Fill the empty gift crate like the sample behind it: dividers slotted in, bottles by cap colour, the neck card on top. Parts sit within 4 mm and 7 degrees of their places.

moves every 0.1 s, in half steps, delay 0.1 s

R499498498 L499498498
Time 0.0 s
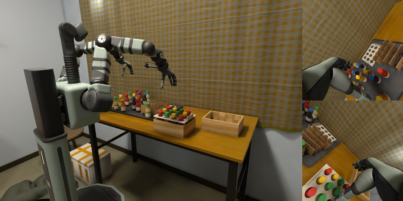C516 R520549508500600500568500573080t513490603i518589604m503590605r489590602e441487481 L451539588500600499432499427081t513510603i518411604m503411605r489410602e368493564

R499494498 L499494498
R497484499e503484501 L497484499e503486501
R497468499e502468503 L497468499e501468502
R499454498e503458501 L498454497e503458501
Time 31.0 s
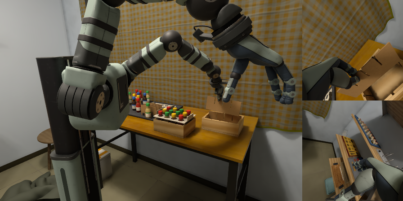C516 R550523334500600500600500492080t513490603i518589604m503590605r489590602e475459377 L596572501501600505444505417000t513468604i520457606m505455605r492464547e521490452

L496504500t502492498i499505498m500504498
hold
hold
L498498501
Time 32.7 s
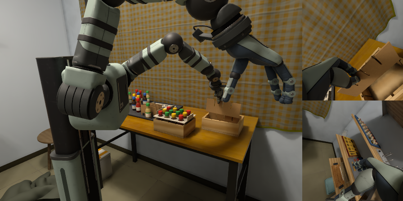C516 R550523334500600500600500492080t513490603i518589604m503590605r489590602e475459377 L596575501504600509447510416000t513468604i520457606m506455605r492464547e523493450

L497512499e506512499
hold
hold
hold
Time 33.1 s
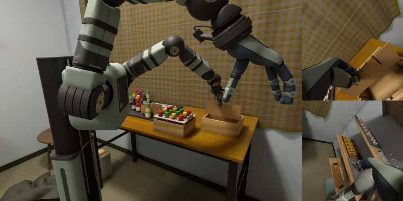C516 R550523334500600501600500492080t513490603i518589604m503590605r489590602e475459377 L596578501506599512450513414000t513468604i520457606m506455605r492464547e523494450

hold
L498502501
L497506499
L497508499499500503500e505504513
L497508499e507502517
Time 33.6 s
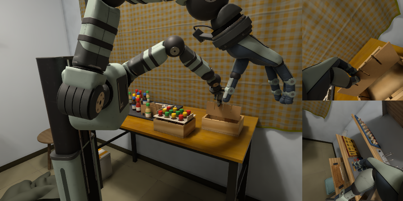C516 R550523334500600501600500492080t513490603i518589604m503590605r489590602e475459377 L595579501505599511450512414000t513468604i520457606m506455605r492464547e524495451

L500504500
L502504499
L499504498498500497500
L496506500497500495500
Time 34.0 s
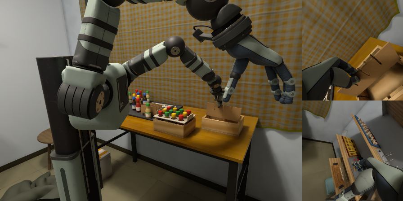C516 R550523334500600501600500492080t513490603i518589604m503590605r489590602e475459377 L596581501505599511450512414000t513468604i520457606m506455605r492464547e525495452

L495510503497500495500
L495514503498500497500
L495512503
L497506502499500498500
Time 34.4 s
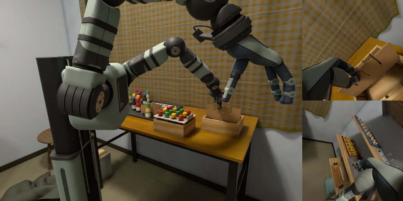C516 R550523334500600500600500492080t513490603i518589604m503590605r489590602e475459377 L595583501508599509450512414000t513468604i520457606m506455605r492464547e525496453

hold
hold
hold
L497514502
L498528501
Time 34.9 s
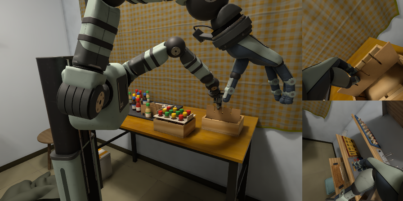C516 R550523334500600501600500492080t513490603i518589604m503590605r489590602e475459377 L595584501508599509450512414000t513468604i520457606m506455605r492464547e526496453

L497538499
L497540499499502498500
L498534501t503492497i499504498
L498526501
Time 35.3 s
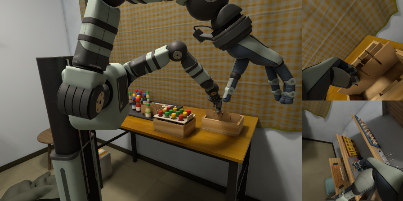C516 R550523334500600500600500492080t513490603i518589604m503590605r489590602e475459377 L595593501509599509450512414000t513468604i520457606m506455605r492464547e528502454

L497520499
L497516499t502494498i499503499m499503499
L499508498t500498500i500501500m500501500
L500504500t500501500i499500500m500499500
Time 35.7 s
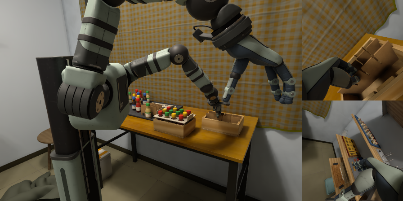C516 R550523334500600501600500492080t513490603i518589604m503590605r489590602e475459377 L595597501509599509450512414000t514468604i520456606m505455605r492464547e529504454

Li500499500
Lt500501500m500499500
Lt500501500i500499500m500499500
Lt500503500i500497500m500497500
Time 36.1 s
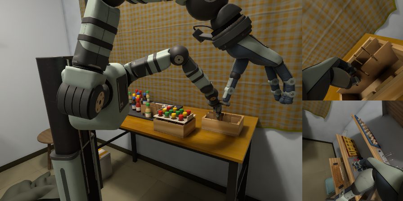C516 R550523334500600500600500492080t513490603i518589604m503590605r489590602e475459377 L595598501509599508449512415002t513469604i520455606m506454605r492464547e529505454

Lt500505500i500493500m500495500r500501502
Lm500495500r500501504
Lt500502500r500501504
Lr500501505
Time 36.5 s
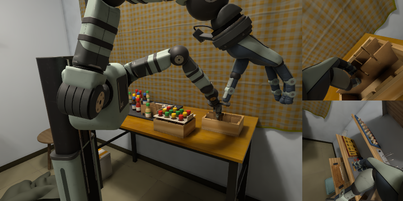C516 R550523334500600501600500492080t513490603i518589604m503590605r489590602e475459377 L595598501509599508449512415012t513474604i520449606m506449605r492465550e529505454

L497498499r500501504
Lr500501504
L497494499
L498480501
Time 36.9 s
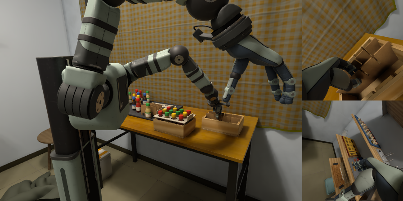C516 R550523334500600501600500492080t513490603i518589604m503590605r489590602e475459377 L595597501509599508450512414013t513474604i520448606m506448605r492466555e529504454

L495466503
L484458512
L466460524
L441474546498502501500
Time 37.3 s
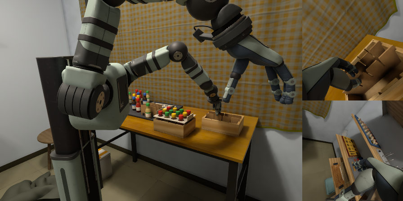C516 R550523334500600501600500492080t513490603i518589604m503590605r489590602e475459377 L593590503509599509450512415013t513474604i520448606m506448605r492466556e526497455

L422488561
L414494568498502504500
L412494567498502504500
L413494566497502502500e486474540
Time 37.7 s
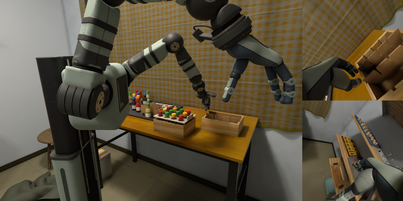C516 R550523334500600500600500492080t513490603i518589604m503590605r489590602e475459377 L576588516507599507448510415013t513474604i520448606m506448605r492466556e523488463

L413494566e486476545
L413494566499502503500
L413494569498502504500
L413494569498502504500
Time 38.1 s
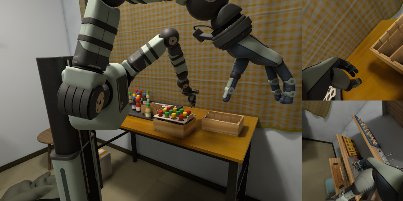C516 R550523334500600501600500492080t513490603i518589604m503590605r489590602e475459377 L560587529506600505447508416013t513474604i520448606m506448605r492466556e520484471

L413494566
L413494566498502501500
L413494566497504502500
L413494566
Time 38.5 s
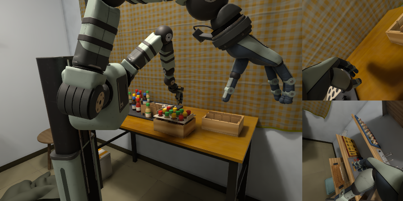C516 R550523334500600501600500492080t513490603i518589604m503590605r489590602e475459377 L538586546504600503445505417013t513474604i520448606m506448605r492466556e511478492

L413494566499502503500
L413492566498502504500
L415492565498502504500
L415494565499502503500
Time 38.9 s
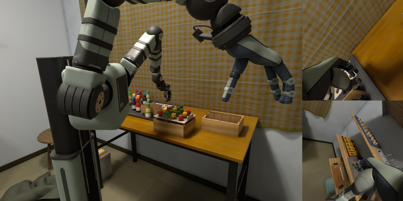C516 R550523334500600500600500492080t513490603i518589604m503590605r489590602e476459376 L519584561502600501444502417013t513474604i520448606m506448605r492466556e499477508

L415496565499502503500
L419500560498502501500e464522550
L432508551498502501500e489534541
L461520529e502534531
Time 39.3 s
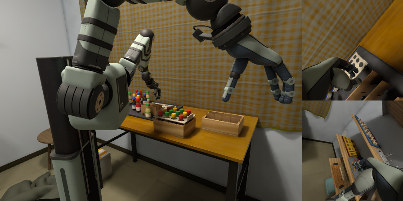C516 R550523334500600500600500492080t513490603i518589604m503590605r489590602e476459376 L501584575501600500442500418013t513474604i520448606m506448605r492466556e492482519

L486528508
L497518499
hold
hold
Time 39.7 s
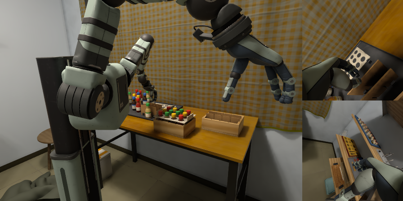C516 R550523334500600500600500492080t513490603i518589604m503590605r489590602e476459376 L498589578500600500442500419013t513474604i520448606m506448605r492466556e492485523

hold
hold
hold
hold
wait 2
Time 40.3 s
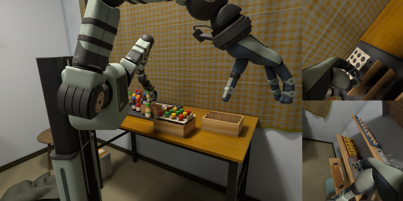C516 R550523334500600500600500492080t513490603i518589604m503590605r489590602e476459376 L498589577500600500442500419013t513474604i520448606m506448605r492466556e492485522

hold
L498498497
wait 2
L496500498
L497512499
L499524498
L500528500
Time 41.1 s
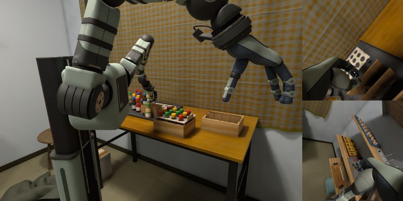C516 R550523334500600500600500492080t513490603i518589604m503590605r489590602e476459376 L498591577500600500442500419013t513474604i520448606m506448605r492466556e492487524

L499528498t499499500i499503499m500502500
L499524498t499496500i499507499m500505500
L499516498t500496500i500506500
L496508498t500496500i500504500m500505500
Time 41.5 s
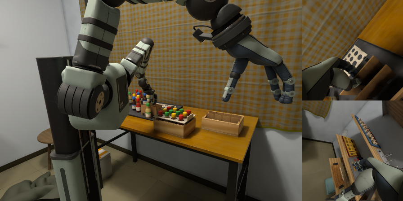C516 R550523334500600500600500492080t513490603i518589604m503590605r489590602e476459376 L498597577500600500442500419008t512472604i520452605m506451605r492466556e491491527

Lt500496500i500505500m500505500
L499498498t500496500m500505500
Lt500498500m500502500
Lt501495499i499502499m499501499r500500499
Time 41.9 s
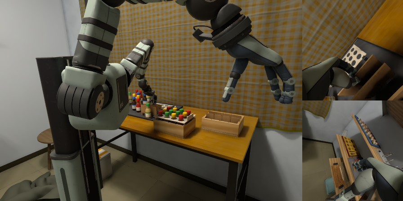C516 R550523334500600500600500492080t513490603i518589604m503590605r489590602e476459376 L498598577500600500442500419001t513469605i520456606m506456606r492466556e491491527

Lt501491497i499503498m499503498r500500497
L497496499
L497492499t501490497i499505498m500505498
L499478498i499506498r500500498
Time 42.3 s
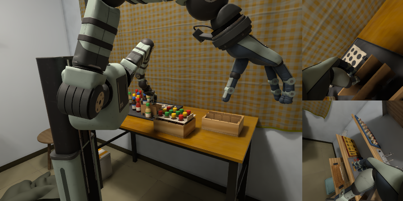C516 R550523334500600500600500492080t513490603i518589604m503590605r489590602e476459376 L498597577500600500442500419000t513468604i520456605m505456605r492466553e491491527

L500466496500502500500r500500498
L507458489500504500500r500500498
L520456482500508500500
L545464465500518500500r500500498
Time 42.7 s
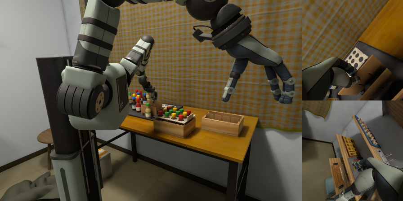C516 R550523334500600500600500492080t513490603i518589604m503590605r489590602e476459376 L500590576500600500440500420000t513468605i521457605m506456606r492466551e492487523

L570476448502528499500
L579482441502532499500
L580482438501532497500r500499498
L580480438501532497500
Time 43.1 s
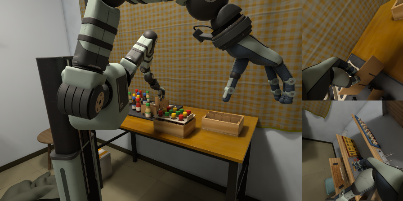C516 R550523334500600500600500492080t513490603i518589604m503590605r489590602e476459376 L518585563501600501423501436000t513468605i521457605m506456606r492466549e498480513

L581480440500532500500
L581480440502532499500
L581480440501532497500r500499499
L581482440501532497500
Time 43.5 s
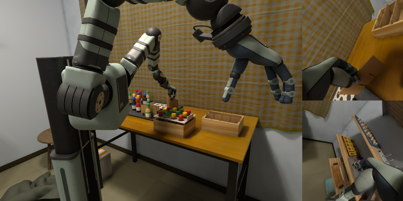C516 R550523334500600500600500492080t513490603i518589604m503590605r489590602e476459376 L536581550502600501410502457000t513468605i521457605m506456606r492465547e503478505

L581482440502532499500
L581480440502532499500
L580480438499532498500
L580480438499532498500
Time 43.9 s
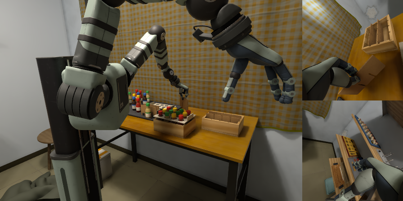C516 R550523334500600500600500492080t513490603i518589604m503590605r489590602e475459377 L555577537503600501402503481000t513468605i521457605m506456606r492464547e508477497

L581480440501532497500
L581480440501532497500
L581480440501532497500
L581480440501532497500
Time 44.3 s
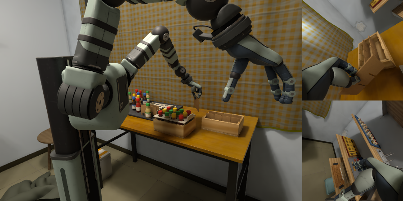C516 R550523334500600500600500492080t513490603i518589604m503590605r489590602e475459377 L573573523504600500400504506000t513468605i521457605m506456606r492464547e512479492

L581480440501530497500
L581480440501530497500
L579482441501532497500
L579482441501532497500
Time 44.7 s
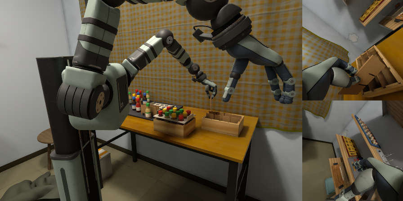C516 R550523334500600500600500492080t513490603i518589604m503590605r489590602e475459377 L592569510505600500405505530000t513468605i521457605m506456606r492464547e518485491

L579480441501532497500
L577482442501530497500
L571486447501528497500
L547504466499518498500
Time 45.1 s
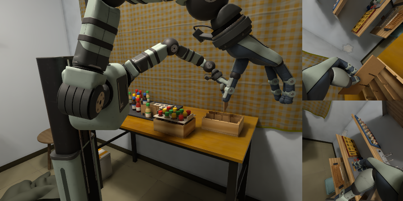C516 R550523334500600500600500492080t513490603i518589604m503590605r489590602e475459377 L609567497506600499415505552000t513468605i521457605m506456606r492464547e525498493

L522522485499508498500
L506526494
L498522497
L496512498
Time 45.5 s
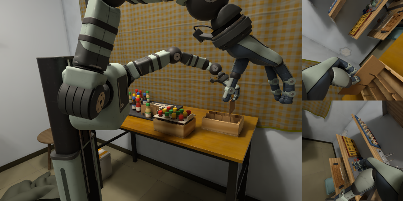C516 R550523334500600500600500492080t513490603i518589604m503590605r489590602e475459377 L612572496506600499417506555000t513468605i521457605m506456606r492464547e527505494

hold
hold
hold
hold
L498504497510500501500
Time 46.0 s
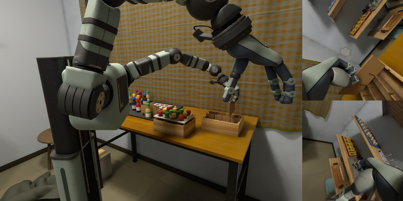C516 R550523334500600500600500492080t513490603i518589604m503590605r489590602e475459377 L612573495506600499417506555000t513468605i521457605m506456606r492464547e527506494

L501512495517500502500
hold
hold
hold
